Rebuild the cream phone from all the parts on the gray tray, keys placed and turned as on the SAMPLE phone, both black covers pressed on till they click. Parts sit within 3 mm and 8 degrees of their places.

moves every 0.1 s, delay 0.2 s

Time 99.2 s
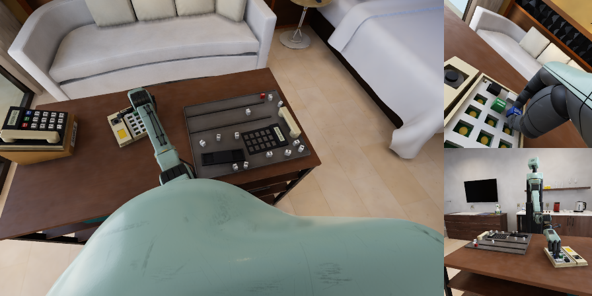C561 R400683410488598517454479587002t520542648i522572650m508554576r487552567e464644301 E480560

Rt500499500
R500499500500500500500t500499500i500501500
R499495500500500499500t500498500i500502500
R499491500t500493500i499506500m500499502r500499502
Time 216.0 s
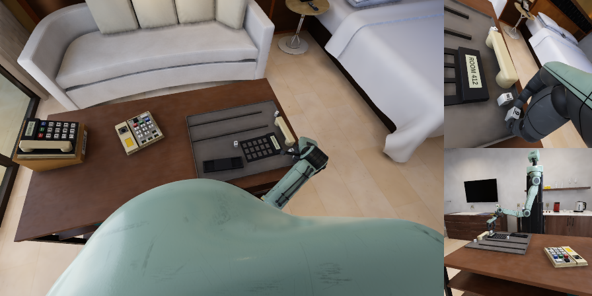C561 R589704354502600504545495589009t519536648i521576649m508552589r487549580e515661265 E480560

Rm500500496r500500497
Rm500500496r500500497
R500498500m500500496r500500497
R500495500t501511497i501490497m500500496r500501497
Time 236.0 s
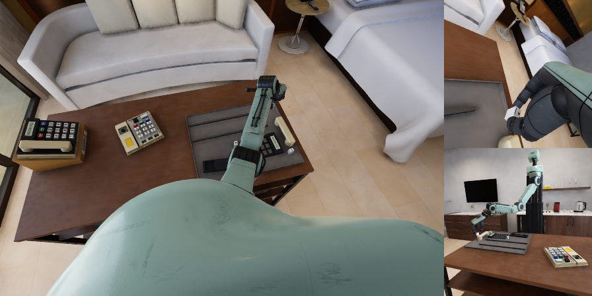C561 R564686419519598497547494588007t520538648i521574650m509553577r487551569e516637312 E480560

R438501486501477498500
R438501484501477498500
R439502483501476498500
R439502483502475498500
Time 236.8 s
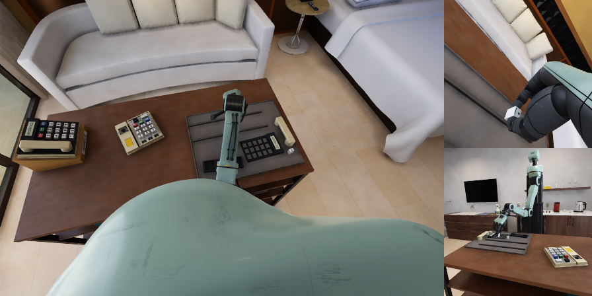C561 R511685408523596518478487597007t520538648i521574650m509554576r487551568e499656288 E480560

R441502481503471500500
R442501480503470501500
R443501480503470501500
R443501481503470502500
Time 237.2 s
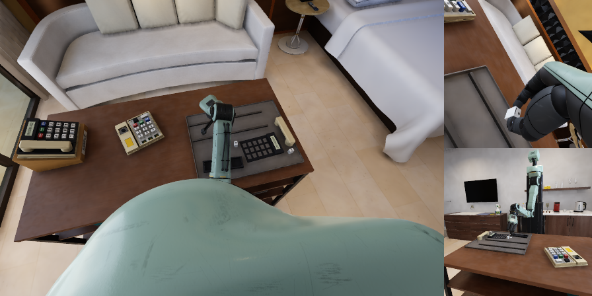C561 R484685400514594531439484578007t520538648i521574650m509554576r487551568e495659280 E480560

R444501483503470502500
R444501483503470502500
R445501484503470503500
R445501484502470504500
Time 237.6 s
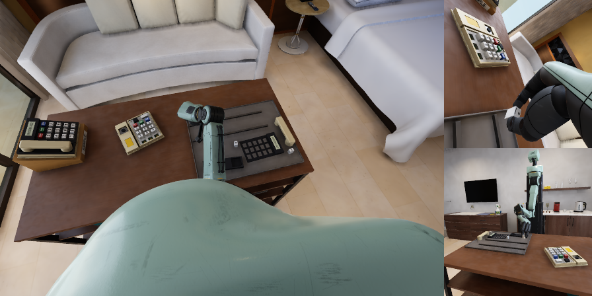C561 R459685392498592539411480542007t520538648i521574650m509554576r487551568e492660278 E480560

R444501485502470504500t502511497
R444501486502470504500
R443501486502470504500
R443501486501471504500
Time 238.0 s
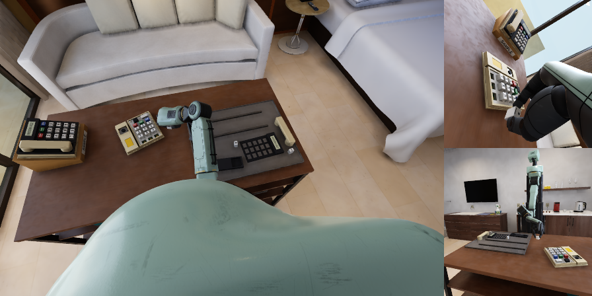C561 R433685385477590537403476498007t520538648i521574650m509554576r487551568e488657285 E480560

R448506487501474503500
R455513489501478503500
R469521492500485503500
R483525496499491502500
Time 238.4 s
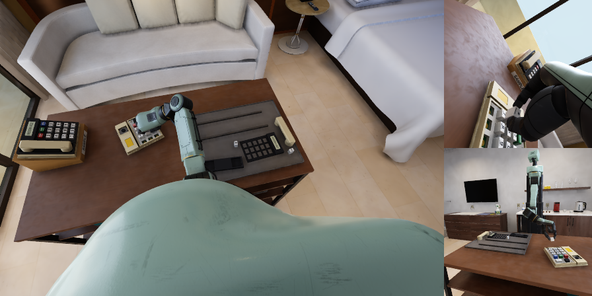C561 R409687379460588527413473458007t520538648i521574650m509554576r487551568e480650297 E480560

R493523498
R498517499
R500510499
hold
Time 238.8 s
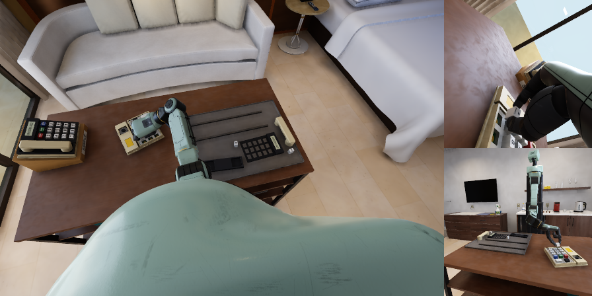C561 R402697377455587521420470449007t520538648i521574650m509554576r487551568e475645304 E480560

hold
hold
R501502501501499501500
R501505501502498502500
R500505501501498501500
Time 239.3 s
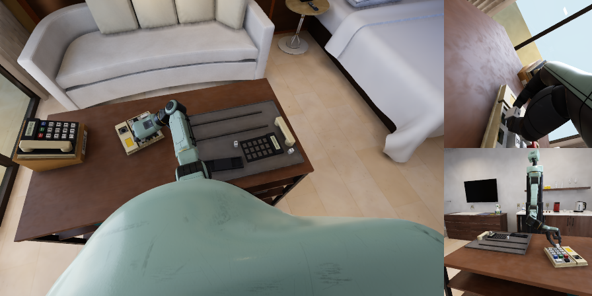C561 R402699377455587521419470449007t520538648i521574650m509554576r487551568e475645304 E480560

R500504501
R501503500
hold
R502501499500500499500
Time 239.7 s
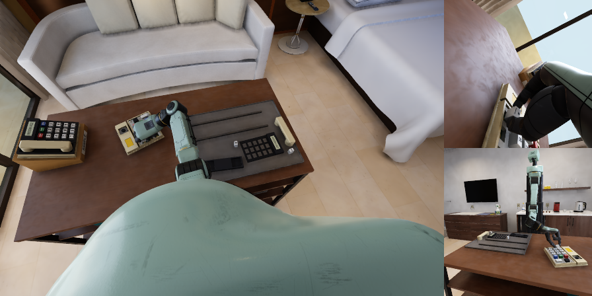C561 R402701378453585521421470446007t520538648i521574650m509554576r487551568e475644305 E480560

R502501499499500497500
R499500500498500493500
R495500501498500488500
R493501502497500484500
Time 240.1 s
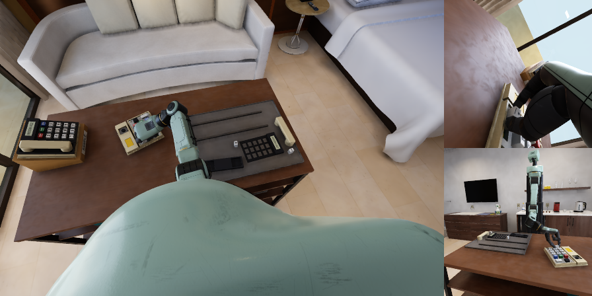C561 R402701377454587521421471446007t520538648i521574650m509554576r487551568e475644305 E480560

R493502502495500484500
R495501501496500490500
hold
hold
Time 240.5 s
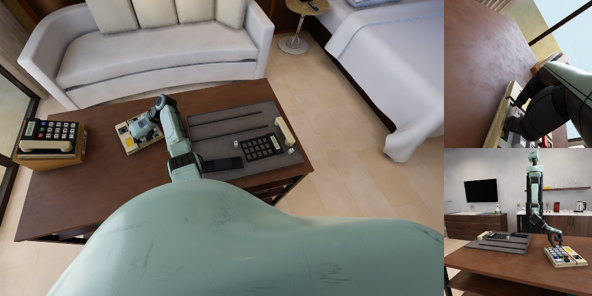C561 R401702378474595515416485448007t520538648i521574650m509554576r487551568e469638310 E480560

hold
R500501500t501505499i500494499
Rt499500500i500499500
Rt500499500i500501500
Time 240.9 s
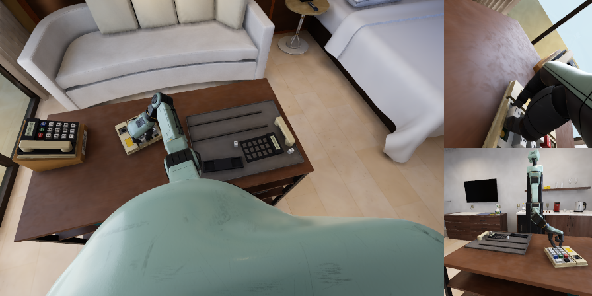C561 R400702378477596514416487448007t520538648i521574650m509554576r487551568e468637311 E480560

Rt500499500
Rt500499500
R500500500t500498500i500501500
R500497500t500494500i499505499m500500501r500500501
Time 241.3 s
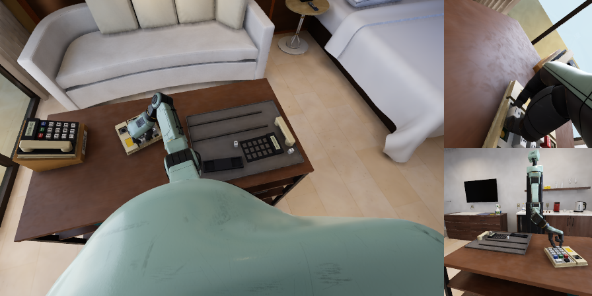C561 R401702378477596514416487448009t520537648i521576650m509554576r487551568e468637311 E480560

R500493500t500492500i499507499m500501504r500498505
R500487500t500495501i499505500m500498508r500499506
R500482500m499498509r500499506
R502479500500502500500m500497506r500499506
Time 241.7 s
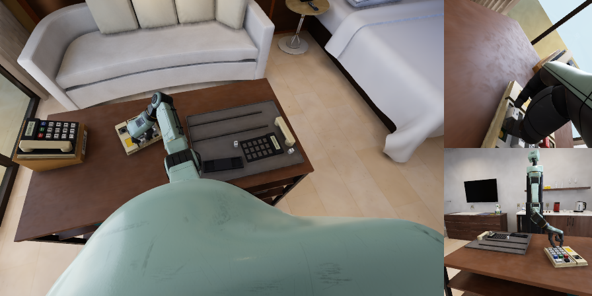C561 R401701378477596514416487448016t520532648i520580649m509554577r487551569e468638311 E480560

R507479500500505500500m500499504r500499505
R517486501499512499500m500500503r500499504
R527493501498519499500
R535497501498525499500m500501502
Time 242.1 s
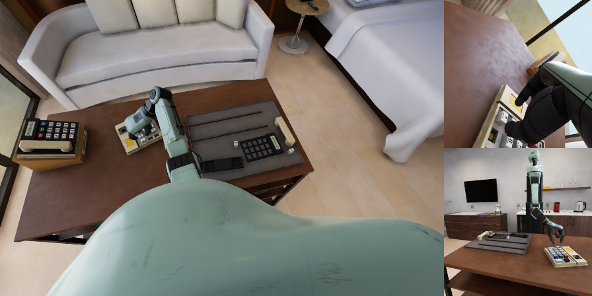C561 R402692378477596516414487451018t519530649i520583650m508551586r487549577e470640308 E480560

R539499501498529499500
R539501501498531499500
R538501500499531499500
R538500500499530499500
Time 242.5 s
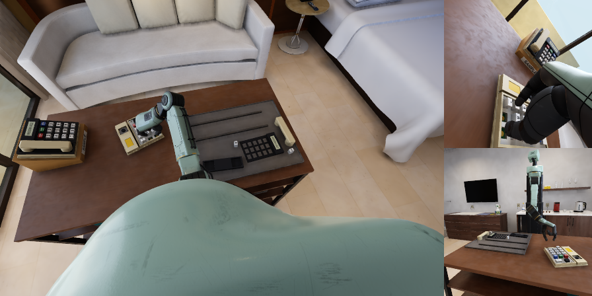C561 R417690379485597519402488485019t520530649i520583650m508552589r487549579e478651295 E480560

R537500500498530500500
R536501500498531500500
R536501500498531499500
R535500499498531500500
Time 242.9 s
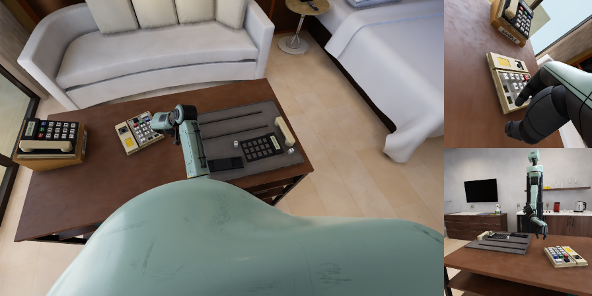C561 R434690378495598521406489532019t520530649i520583650m508552589r487549579e485659280 E480560

R534500499498530500500
R534501499498530500500
R534501500499531500500
R533501499499531500500
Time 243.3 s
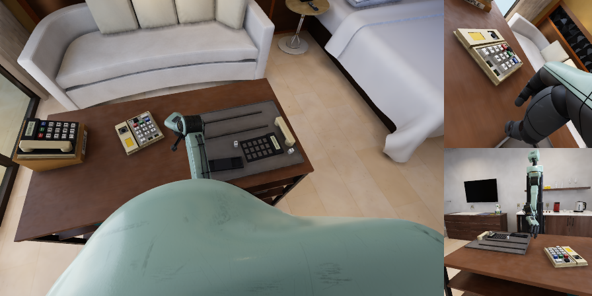C561 R450690378503598517431490572019t520530649i520583650m508552589r487549579e488662269 E480560

R532500499499531500500
R532500499499530501500
R532500499499530501500
R532501499499531501500
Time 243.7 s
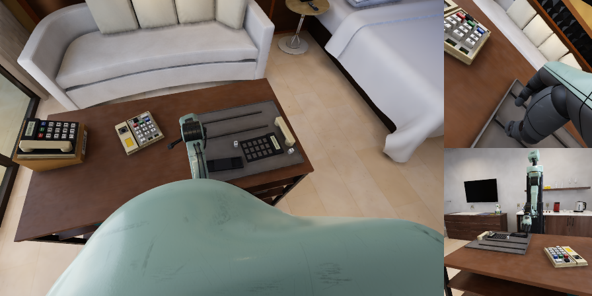C561 R465690376508599512472491595019t520530649i520583650m508552589r487549579e489664262 E480560

R531501499499531501500
R530500499499530501500
R530500499499530501500
R530500499500531500500
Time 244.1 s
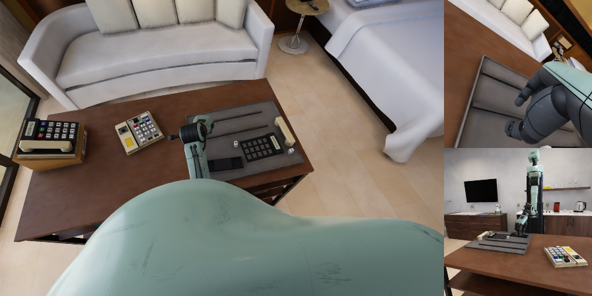C561 R479690375509599506518492598019t520530649i520583650m508552589r487549579e490664262 E480560

R530500499500531500500
R530501499500531501500
R530501499500531501500
R531500499500530501500
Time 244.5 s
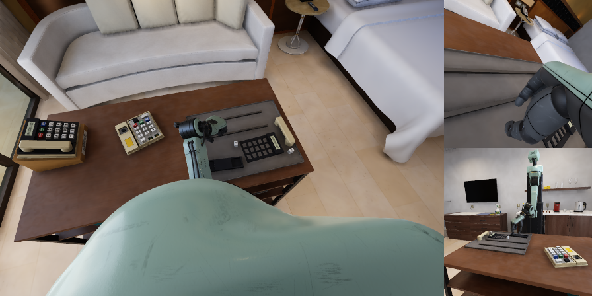C561 R493690374508600502561493579019t520530649i520583650m508552589r487549579e489663266 E480560

R530500499501530501500
R528500499501528500500
R525501499500525500500
R521504499500521500500
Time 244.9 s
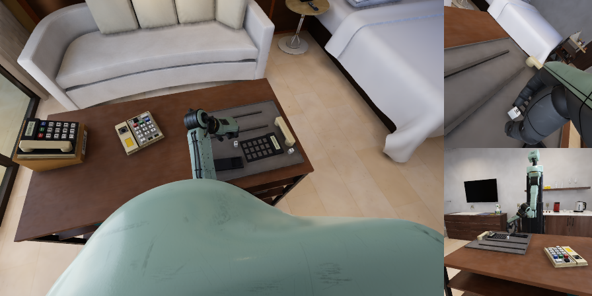C561 R506690373505600501590495543019t520530649i520583650m508552589r487549579e489661274 E480560

R516508499500517500500
R509512500500510500500
R504514500500504500500
R501509500
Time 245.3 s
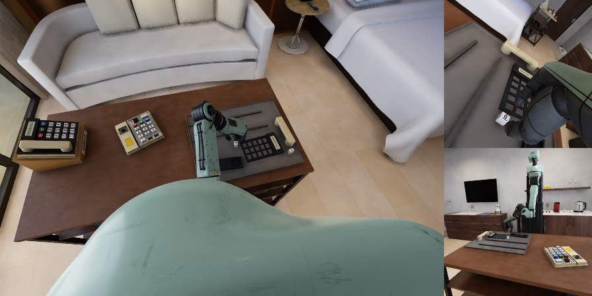C561 R515692372504600500599495511019t520530649i520583650m508552589r487549579e490659281 E480560

R500503500
hold
hold
R500509501t500503500i500498500
R501518501t500506500i500495500
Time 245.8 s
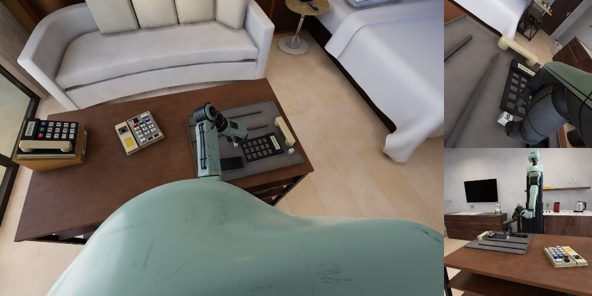C561 R516696372504600500600496507019t520530649i520583650m508552589r487549579e490658282 E480560

R501518500t500509500i501492500
R500512500t500505500i501490500
R500506500t500505500i501495500
Rt500505500i501495500
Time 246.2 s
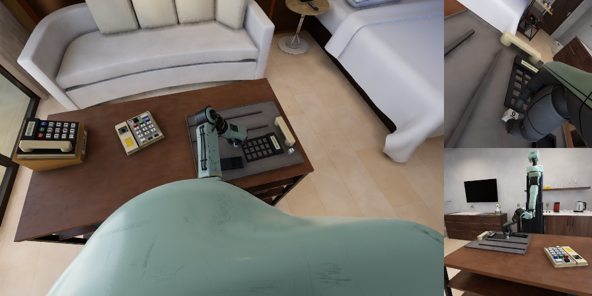C561 R517702373504600500600496507011t520535649i520578650m508552589r487549579e490659281 E480560

Rt500504499i500497499
Rt500508498i501492498m500500497r500500498
Rt501512496i502488496m500500496r500500496
hold
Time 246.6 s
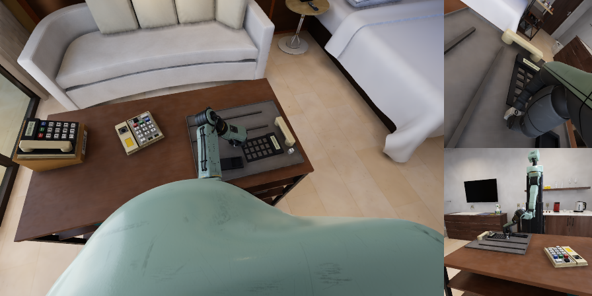C561 R517704373504600500600496507003t520540649i521572650m508552589r487549579e490659281 E480560

Rt501513496i502488496m500500496r500500496
Rm500500496r500500497
R500498500m500500496r500500497
R500495500m500500496r500501497
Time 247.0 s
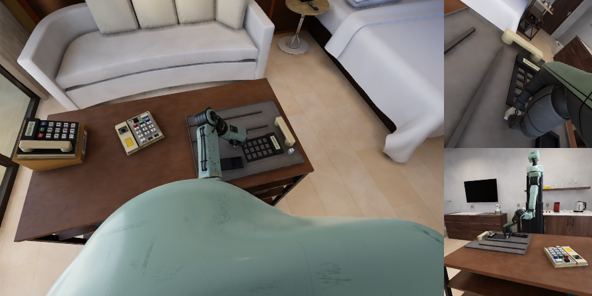C561 R517704373504600500600496507001t520541648i522571650m508552585r487549575e490659281 E480560

R500487500
R498478500500499500500t502512496m500500496r500501497
R488469501501493499500
R476465502502486498500m500501497r500501497
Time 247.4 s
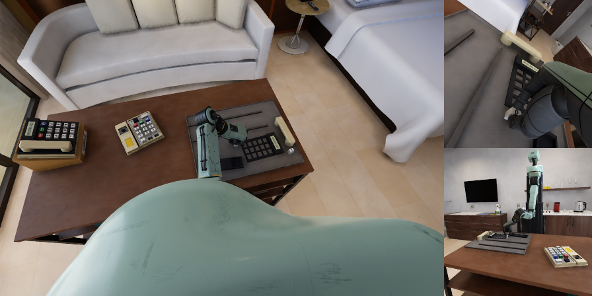C561 R517701373505600500600495507001t519541648i522571650m509553580r487549571e490659281 E480560

R464474502503478498500
R454486503504472498500
R450495503505470498500
R450499504505470499500
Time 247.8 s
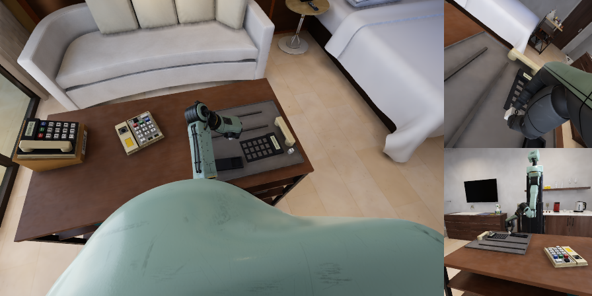C561 R507688374506600505596493528002t520541648i522571650m509553576r487551568e488660278 E480560

R450501504505469500500
R449501504505469501500
R448501504506469502500
R447501505506469502500
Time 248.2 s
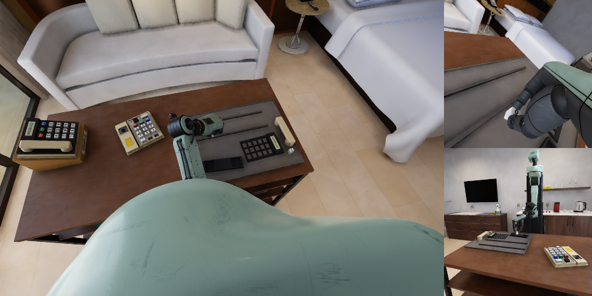C561 R485686376505599514573487567002t520541648i522571650m509554576r487551568e486663267 E480560

R445501505505469503500
R444501505505469504500
R443501504505469504500
R441501504505469505500
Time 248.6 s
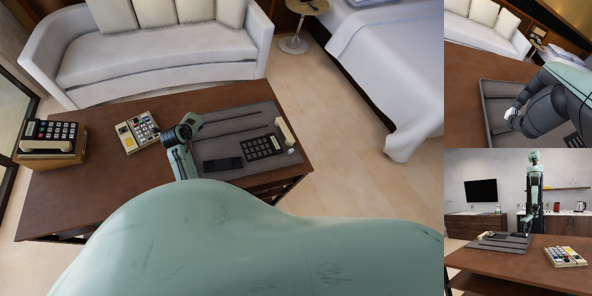C561 R461686379495598522535482592002t520541648i522571650m509554576r487551568e487664262 E480560

R439500504504469506500
R439501503503470506500
R443505502503473505500
R450509501502476505500
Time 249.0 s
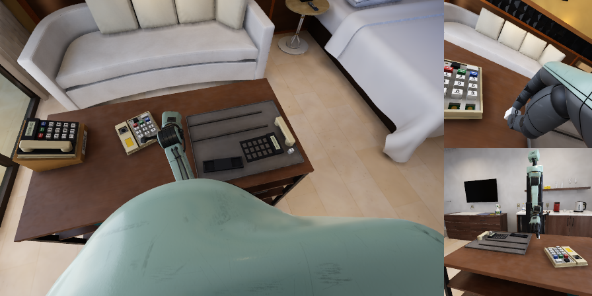C561 R434686382480595522491476597002t520541648i522571650m509554576r487551568e485663264 E480560

R463517501501483505500
R478523501501490504500
R490523499500495502500
R497518499
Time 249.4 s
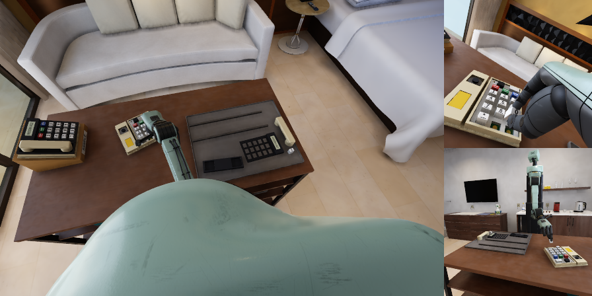C561 R412690382468593515460472587002t520542648i522571650m509554576r487551568e481661272 E480560

R500510500
hold
hold
R501504499500502501500
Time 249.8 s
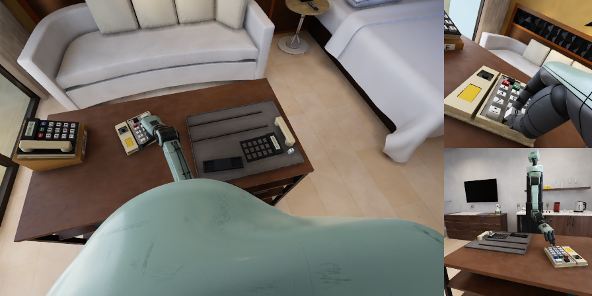C561 R409698382466593514456471585002t520541648i522571650m509554576r487551568e481661273 E480560

R501507499501504502500
R500507500
R500505500500501500500
R501503500
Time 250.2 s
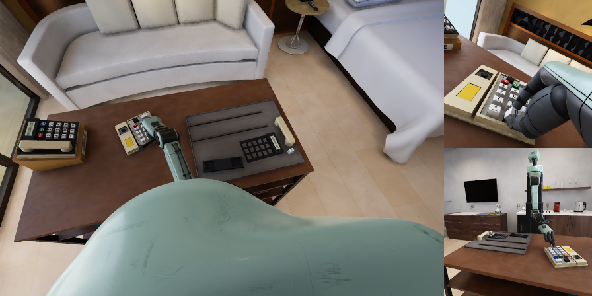C561 R409699382465592516459470586002t520542648i522571650m509554576r487551568e481661271 E480560

hold
R502501500500500499500
R502501499499500498500t503512497r500501500
R499501499500500494500
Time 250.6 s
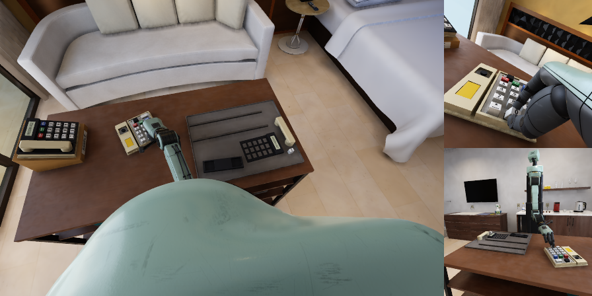C561 R409701382465592516460470587002t520542648i522571650m509554576r487551568e481661271 E480560

R495501499501501489500
R494502499502501486500
R494501499503501486500
R496500499502501491500
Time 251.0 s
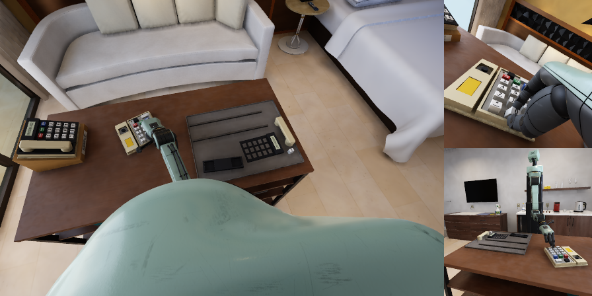C561 R409701382474595516458474587002t520542649i522571650m509554576r487552568e480661272 E480560

hold
hold
R500501500t501509497i501490497
R500502500t500503499i500497499
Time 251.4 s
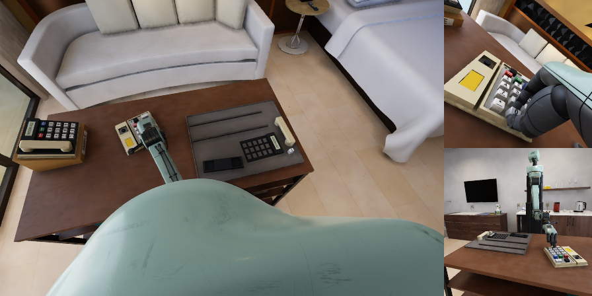C561 R408702382487597519456477587002t520542649i522571650m509554576r487552568e477660273 E480560

Rt500499500i500501500
R500501500499500501500
Rt500498500
R500500500500500499500i500500499
